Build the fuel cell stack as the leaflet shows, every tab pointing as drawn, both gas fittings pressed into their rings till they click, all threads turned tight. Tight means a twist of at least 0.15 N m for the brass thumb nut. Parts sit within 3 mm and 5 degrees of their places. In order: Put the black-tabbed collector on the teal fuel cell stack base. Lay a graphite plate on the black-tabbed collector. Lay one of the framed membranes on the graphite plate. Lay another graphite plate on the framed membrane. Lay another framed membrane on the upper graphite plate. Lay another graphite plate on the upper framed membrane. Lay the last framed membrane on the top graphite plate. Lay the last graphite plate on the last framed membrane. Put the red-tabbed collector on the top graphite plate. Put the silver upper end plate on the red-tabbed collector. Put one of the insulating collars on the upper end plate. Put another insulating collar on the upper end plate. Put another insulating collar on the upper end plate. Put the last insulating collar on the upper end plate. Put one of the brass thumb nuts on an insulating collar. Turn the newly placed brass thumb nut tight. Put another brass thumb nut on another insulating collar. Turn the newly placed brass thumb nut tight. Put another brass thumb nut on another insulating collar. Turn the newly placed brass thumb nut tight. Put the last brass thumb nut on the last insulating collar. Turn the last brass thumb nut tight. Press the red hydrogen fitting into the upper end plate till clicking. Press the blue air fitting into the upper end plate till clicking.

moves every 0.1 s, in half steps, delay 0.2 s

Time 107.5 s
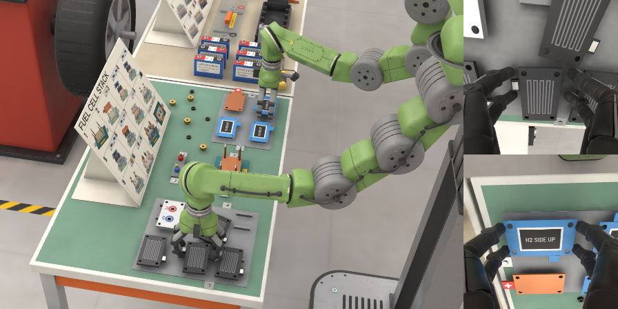C543 R545818656500600500484500401092t518446647i518554647m482554647r482446647e612754618 L493819505500600500599500489066t519541647i518459646m482459646r482542647e571757506

Lt500495500i500505500m500505500r500495500
Lt500499500i500502500m500502500r500498500
Lt500495499i500508499m500507499r500493499
Lt500491498i500513498m500513498r500487498
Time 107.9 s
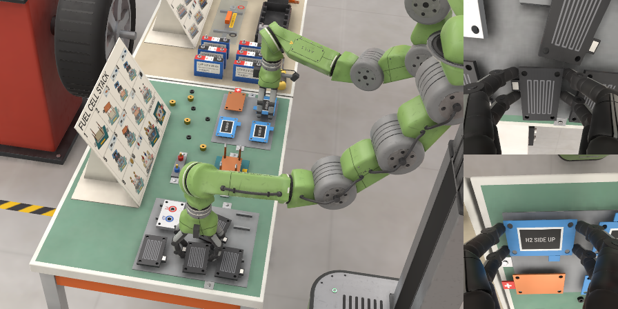C543 R545818656500600500484500401092t518446647i518554647m482554647r482446647e612754618 L493819505500600500599500489054t519535646i518465646m482465646r482535646e571757506

Lt500489498i500516497m500516497r500485497
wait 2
L502484500
L503468504500506500500
L507456523500532500500
L514454546500560500500
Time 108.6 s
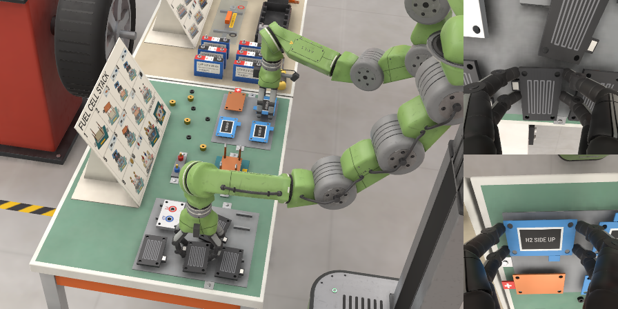C543 R545818656500600500484500401092t518446647i518554647m482554647r482446647e612754618 L493816505500600500599500487053t519535646i518465646m482466646r482535646e571756506

L519458566500584500500
L522462574500596500500
L525466575500600498500
L523466576500602498500
